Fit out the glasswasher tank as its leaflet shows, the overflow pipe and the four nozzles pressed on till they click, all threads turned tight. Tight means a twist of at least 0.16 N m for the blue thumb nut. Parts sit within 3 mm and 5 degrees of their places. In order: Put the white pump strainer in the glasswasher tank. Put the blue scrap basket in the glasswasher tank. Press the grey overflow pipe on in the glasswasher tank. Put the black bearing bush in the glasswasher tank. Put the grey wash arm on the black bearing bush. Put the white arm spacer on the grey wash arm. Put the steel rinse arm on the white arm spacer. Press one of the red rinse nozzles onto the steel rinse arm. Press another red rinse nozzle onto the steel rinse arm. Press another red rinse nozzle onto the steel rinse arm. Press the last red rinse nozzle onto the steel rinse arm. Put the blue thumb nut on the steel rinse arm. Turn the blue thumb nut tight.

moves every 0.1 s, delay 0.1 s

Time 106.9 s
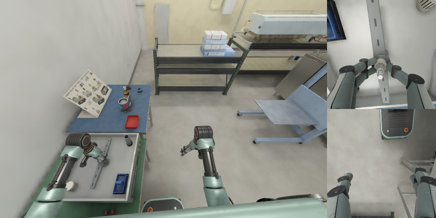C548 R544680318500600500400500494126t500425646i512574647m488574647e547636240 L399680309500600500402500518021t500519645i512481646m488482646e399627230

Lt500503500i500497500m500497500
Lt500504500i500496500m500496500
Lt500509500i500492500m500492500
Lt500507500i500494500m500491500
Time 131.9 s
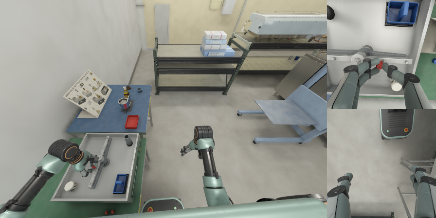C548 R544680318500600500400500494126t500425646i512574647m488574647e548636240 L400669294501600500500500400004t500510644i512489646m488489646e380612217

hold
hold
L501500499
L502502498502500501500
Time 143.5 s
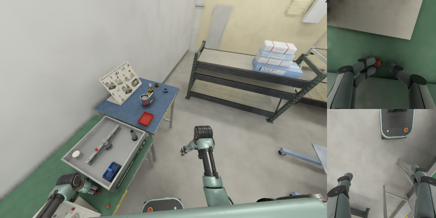C548 R544680318500600500400500494126t500425646i512574647m488574647e547636240 L382722276500600500406500534024t500521645i512480646m488480646e396622210

hold
L501500498
Lt500501500
hold
Lt500495500i500505500m500504500
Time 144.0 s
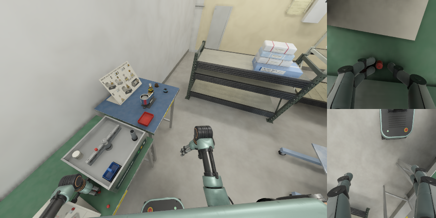C548 R544680318500600500400500494126t500425646i512574647m488574647e547636240 L383723276500600500406500534028t500523646i512478647m488478646e396623210

Li500506500
Lt500494500m500505500
Lt500494500i500506500m500505500
Lt500494500i500506500m500505500
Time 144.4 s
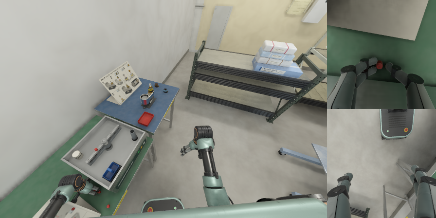C548 R544680318500600500400500494126t500425646i512574647m488574647e547636240 L383723276500600500406500534018t500517646i512483647m488482646e396623210

Lt500495500i500506500m500505500
Lt500496500i500505500m500505500
Lt500499500m500505500
Lt500497498i500503498m500501499
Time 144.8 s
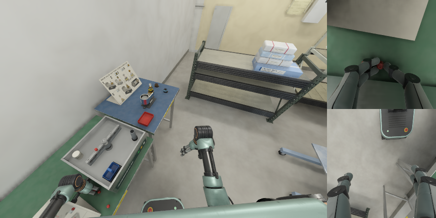C548 R544680318500600500400500494126t500425646i512574647m488574647e547636240 L383723276500600500406500534008t500513646i512489647m488487647e396623210

Lt500493497i500505498m500503498
Lt500492496i500505497m500503498
Lt500492497i500504498m500505498
Lm500506498
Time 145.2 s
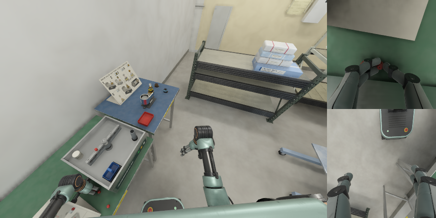C548 R544680318500600500400500494126t500425646i512574647m488574647e547636240 L383723276500600500406500534005t500511645i512491646m488486646e396623210

hold
hold
L495487502t500490496i500506498m500510496
L487474505t500488494i500508497m500512495
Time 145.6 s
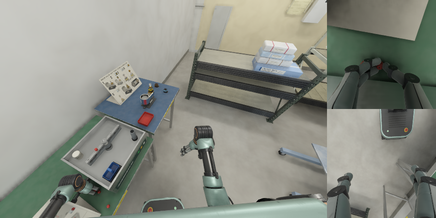C548 R544680318500600500400500494126t500425646i512574647m488574647e547636240 L382721276500600500406500533004t500510645i512491646m488486646e395622210

L481462508
L477455510t500489495
L475452510i500504499m500513495
L476452510500499500500t500490496
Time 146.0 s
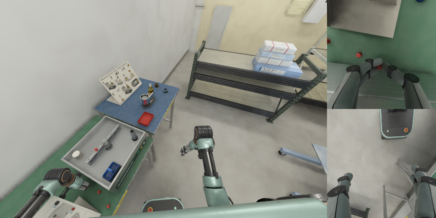C548 R544680318500600500400500494126t500425646i512574647m488574647e548636240 L372704280500600500406500533002t500509644i512494645m488486646e380609210

L478450511500498500500
L483453511499495500500t500490496i500503499m500510496
L492458511497489500500t500491496i500502499
L501462514497484500500t500492496
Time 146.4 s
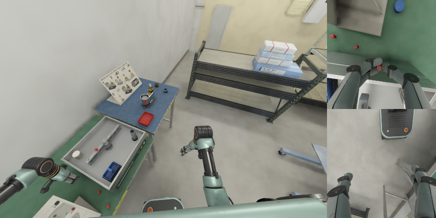C548 R544680318500600500400500494126t500425646i512574647m488574647e548636240 L365684286500600498403500525002t500509645i512493645m488486646e365589216

L507466520498482500500i500501500m500509497
L509471524499482500500t500493497
L512475527500481500500
L514478530500481500500
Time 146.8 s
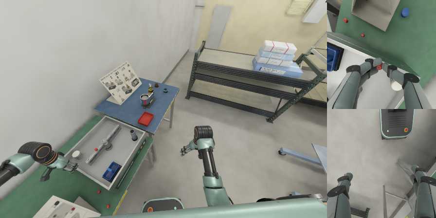C548 R544680318500600500400500494126t500425646i512574647m488574647e548636240 L368671296500600496400500497003t500509645i512493646m488486647e365591221

L515481531501481501500
L517484532501481501500
L520487533501481500500t500494498i500501500
L521489533501482500500
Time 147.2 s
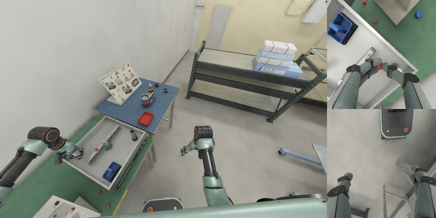C548 R544680318500600500400500494126t500425646i512574647m488574647e548636240 L376664310501600497405500469003t500509645i512493646m488486647e375607232

L521491534501481501500i500500499m500509497
L523492535501481501500t500495498m500508497
L524494534501481501500i500499500
L524496534501481501500t500496498
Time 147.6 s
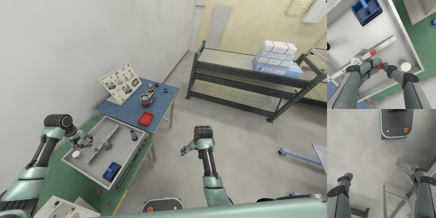C548 R544680318500600500400500494126t500425646i512574647m488574647e547636240 L385662325501600499418500443003t500509645i512493645m488486647e390618248

L525499534501481500500t500495498
L525501532501482501500
L524505530501482501500m500509496
L523508528501481501500
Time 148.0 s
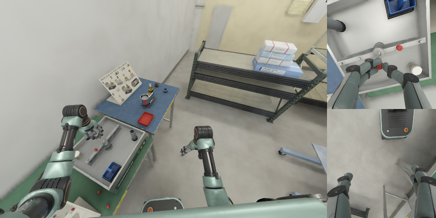C548 R544680318500600500400500494126t500425646i512574647m488574647e547636240 L395663340501600500437500422003t500509645i512492646m488486647e405622263

L519511522500483501500
L516512517500486501500
L512511511501489501500t500494497
L508508507501492500500
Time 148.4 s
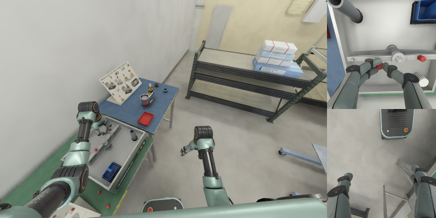C548 R544680318500600500400500494126t500425646i512574647m488574647e547636239 L402668348500600500456500410003t500509645i512492646m488486646e414621270

L503503502m500510496
Lt500494497i500501500
Lt500493497m500511496
hold
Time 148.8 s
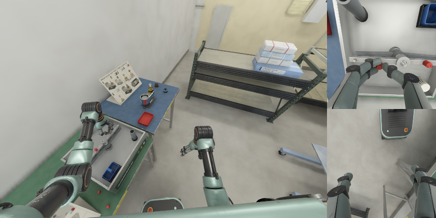C548 R544680318500600500400500494126t500425646i512574647m488574647e547636239 L403669349500600500459500409003t500509645i512493646m488486646e414621271

hold
L501499499
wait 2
L500501498502500499500
L500503497504500498500
L499503496505500498500
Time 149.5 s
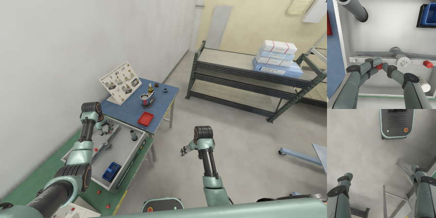C548 R544680318500600500400500494126t500425646i512574647m488574647e547636239 L403670349501600502458502409003t500509645i512493646m488486646e413622269

L499502496505500498500
L500503497
L501503499501499499500
L501503500
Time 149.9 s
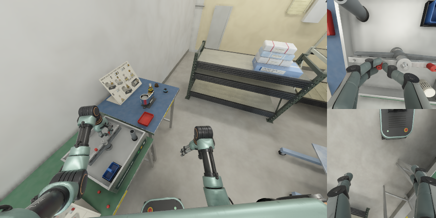C548 R544680318500600500400500494126t500425646i512574647m488574647e547636240 L403671348503600507459508409003t500509645i512492646m488486646e412623266

L501502501500500500500
L502501501
L502500501
L502500501
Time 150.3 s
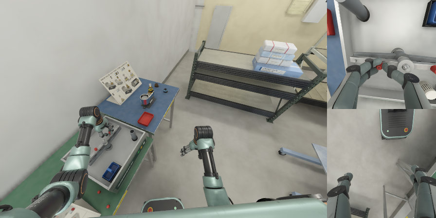C548 R544680318500600500400500494126t500425646i512574647m488574647e547636240 L403672349504600507459508409003t500509645i512492646m488486646e412623266

L502500502
L501501501
L501503500
L500505499
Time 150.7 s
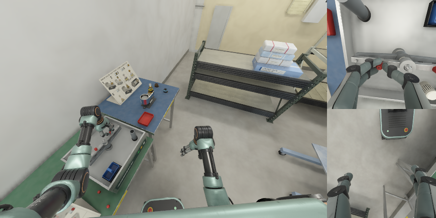C548 R544680318500600500400500494126t500425646i512574647m488574647e547636240 L403673350504600507459508409003t500509645i512492646m488486646e413623267

L500508499t500494498
L500511499
L501513499
L501513499
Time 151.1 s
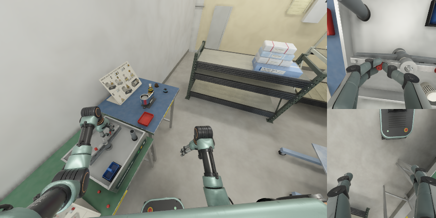C548 R544680318500600500400500494126t500425646i512574647m488574647e547636241 L403674351503600508459509409002t500509644i512493646m488486646e413623268

L501512499t500492497i500505498m500508498
Lt500491496i500506497m500509497
L501511500t500491496i500507497m500510497
L501505499t500490496i500507497m500511496
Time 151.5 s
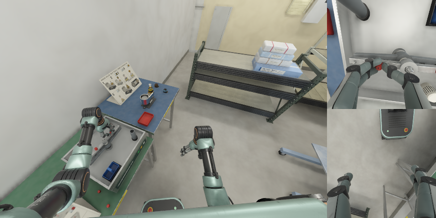C548 R544680319500600500400500494126t500425646i512574647m488574647e547636241 L403675351503600508459508409002t500508643i512493645m488486646e413623269

L501499499t500489496i500508497m500512496
L500496499t500487494i500509496m500513495
L500493498t500487494i500508496
Lt500488494i500507497m500511496
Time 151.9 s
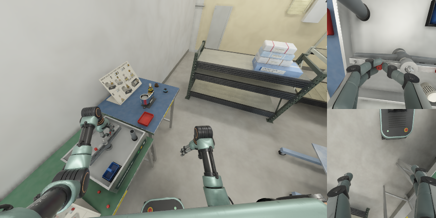C548 R544680318500600500400500494126t500425646i512574647m488574647e548636240 L403674349504600507459508409002t500509644i512494645m488486646e413623267

hold
Lt500489495i500505498m500510497
L500498499
hold
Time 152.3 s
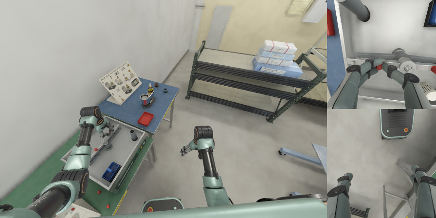C548 R544680318500600500400500494126t500425646i512574647m488574647e547636240 L403673349504600507459508409002t500509644i512494645m488486646e413623267

hold
Lt500490496i500505498m500509497
Li500504498
Lt500491496
Lm500508497
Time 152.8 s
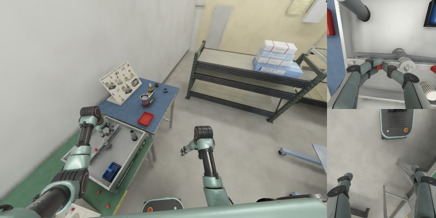C548 R544680318500600500400500494126t500425646i512574647m488574647e547636240 L403673349504600507459508409003t500509645i512493645m488486647e413623267

Lt500492496i500503498
Li500503499
Lm500507498
hold
Lt500495498i500502499m500505499
L500500499t500499500i500501500m500501500
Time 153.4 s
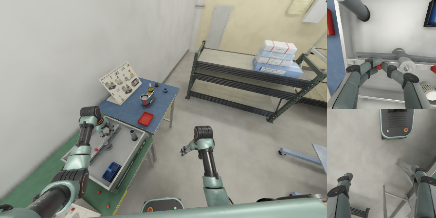C548 R544680318500600500400500494126t500425646i512574647m488574647e547636240 L403673349504600507459508409003t500509644i512493646m488485647e413623267

Lt500501500i500499500m500499500
Lt500503500i500497500m500498500
Lt500504499i500496499m500497499
Lt500508500i500491500m500494499
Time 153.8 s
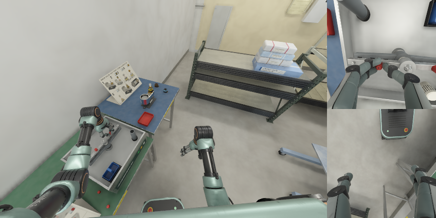C548 R544680318500600500400500494126t500425646i512574647m488574647e547636240 L403673349504600507459508409007t500511645i512491646m488483647e413623267

Lt500511500i500486500m500491499
Lt500509501i500487501
Li500493501m500497500
Lm500502501
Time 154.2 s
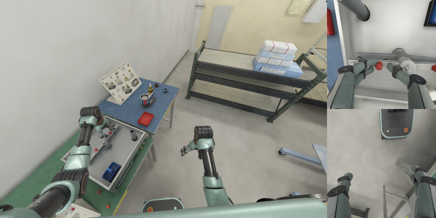C548 R544680318500600500400500494126t500425646i512574647m488574647e547636240 L403673349504600507459508409027t500521645i512479646m488475646e413623267

Lt500501500m500503500
hold
Lt500501500
L501495499t500502500
L501483498500501500500
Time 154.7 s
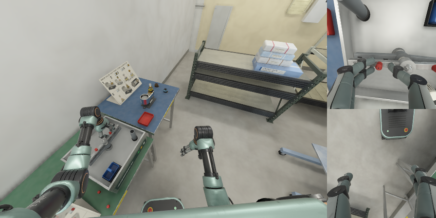C548 R544680318500600500400500494126t500425646i512574647m488574647e547636240 L403673349504600507459508409028t500523645i512477647m488477646e413623267

L499475497500504500500
L497477493500511500500
L496482489501516500500
L494486484501518500500
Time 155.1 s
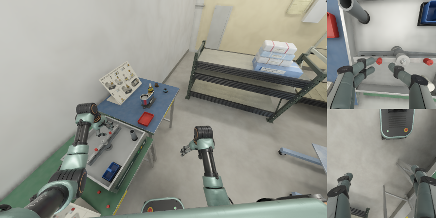C548 R544680318500600500400500494126t500425646i512574647m488574647e547636239 L402665347504600507449508414030t500524645i512477647m488477646e409622265

L492489481500519500500
L491491479500519501500
L491494476500518501500
L490495475500518500500
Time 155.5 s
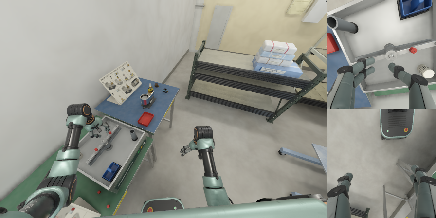C548 R544680318500600500400500494126t500425646i512574647m488574647e547636240 L399660339505600507427508432030t500524645i512477647m488477646e402623258

L490497474500519500500
L489498473500519500500
L489499473500518500500
L489500472500518500500
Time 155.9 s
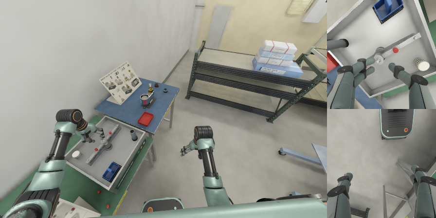C548 R544680318500600500400500494126t500425646i512574647m488574647e547636240 L394660329507600505411508455030t500524645i512477647m488477646e391620247

L490501472500518500500
L489502472500519500500
L489502472500519500500
L489503472500519500500
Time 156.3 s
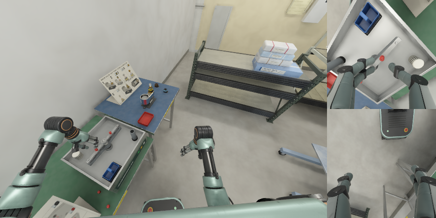C548 R544680318500600500400500494126t500425646i512574647m488574647e547636240 L389661317507600503402508481030t500524645i512477647m488477646e380612235

L490504473500518500500
L491505474500517500500
L490506474500518501500
L490507475500518500500
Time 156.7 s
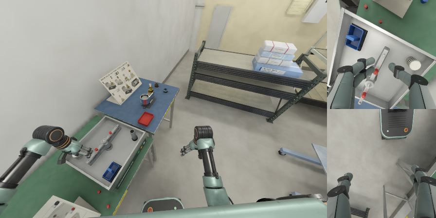C548 R544680318500600500400500494126t500425646i512574647m488574647e548636240 L385663307508600502400508505030t500524645i512477647m488477646e372603227

L491508476500518500500
L491510477500518500500
L490513478501519500500
L490516479501519500500
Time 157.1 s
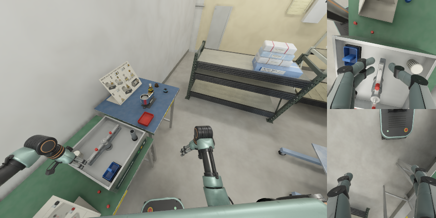C548 R544680318500600500400500494126t500425646i512574647m488574647e548636240 L379668296507600499407507536030t500524645i512477647m488477646e362584221

L491519480502518500500
L492522481503518500500
L492524481504518501500
L494527483505517500500
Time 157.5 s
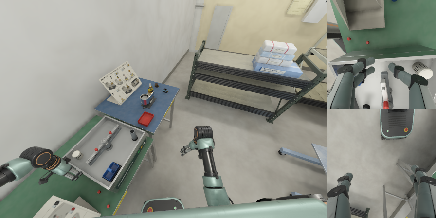C548 R544680318500600500400500494126t500425646i512574647m488574647e548636240 L375677287507600501420505560030t500524645i512477647m488477646e361579218

L499532483506516500500
L508537484505511500500
L516539485503506500500
L523542486
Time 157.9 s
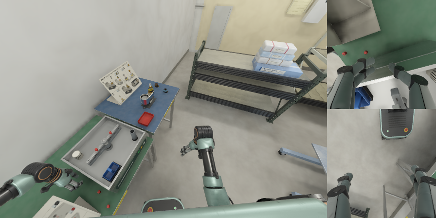C548 R545680318500600500400500494126t500425646i512574647m488574647e548636240 L376693281509599507434501575030t500524645i512478647m488477646e370595208

L526541488
L524537490500500501500
L521531491
L515523493
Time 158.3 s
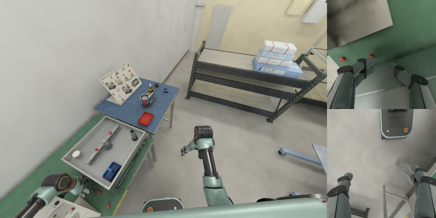C548 R544680318500600500400500494126t500425646i512574647m488574647e547636240 L386710276508599507435500576030t500524645i512478647m488477646e387613203

L510515495
hold
hold
L501499499
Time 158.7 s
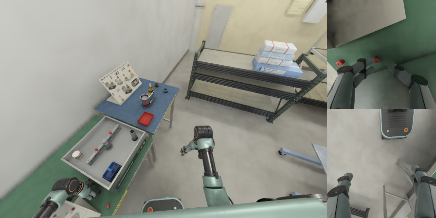C548 R544680318500600500400500494126t500425646i512574647m488574647e547636240 L389716275508599507435500576030t500524645i512478647m488477646e391616203

hold
hold
L502505498t500499500
L504511498t500498500i500502500m500502500
L505514498t500501500i500501500m500499500
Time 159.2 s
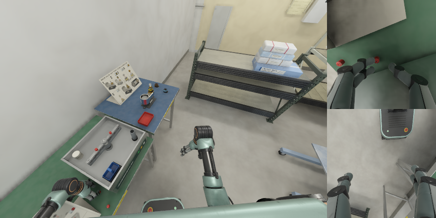C548 R544680318500600500400500494126t500425646i512574647m488574647e547636240 L390717274508599507435500576030t500524645i512478647m488477646e393618203

L506513497t500497499i500503499m500502499
L505511497t500500501i500499500m500500501
L503507498t500499500i500499500
Lm500500501
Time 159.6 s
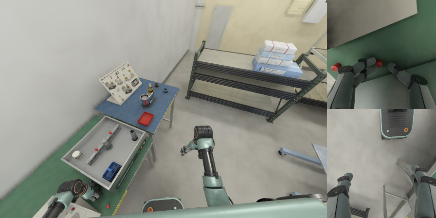C548 R544680318500600500400500494126t500425646i512574647m488574647e547636240 L391723273508599507435500576027t500523645i512479646m488478646e397621204

L501500499
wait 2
Lt500497500i500504500m500505499
Lt500496500m500506499
Lt500496500i500505500
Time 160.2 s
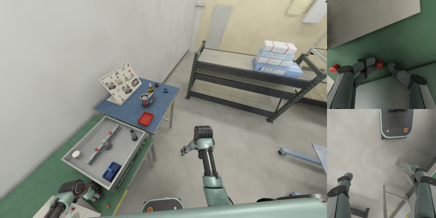C548 R544680318500600500400500494126t500425646i512574647m488574647e547636240 L391724273508599507435500576025t500521645i512479646m488480647e397621204

Lt500496500i500505500m500505500
Lt500496500i500505500m500504500
Lt500496500i500505500m500504500
Lt500496500i500505500m500505500
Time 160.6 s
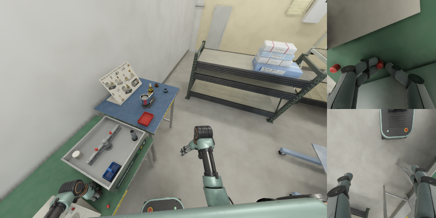C548 R544680318500600500400500494126t500425646i512574647m488574647e547636240 L392724273508599507435500576014t500516645i512485646m488486646e397621204

Lt500496500i500505500
Lt500496500m500503500
Lt500498499i500501499m500501499
Lt500495498i500503498m500504498
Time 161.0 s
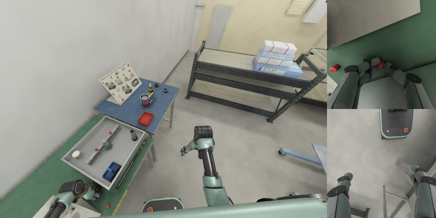C548 R544680318500600500400500494126t500425646i512574647m488574647e547636240 L391723273508599507435500576008t500514646i512489647m488489647e397621204

Lt500494497i500505498m500505498
Lt500493497i500506498m500506498
hold
hold
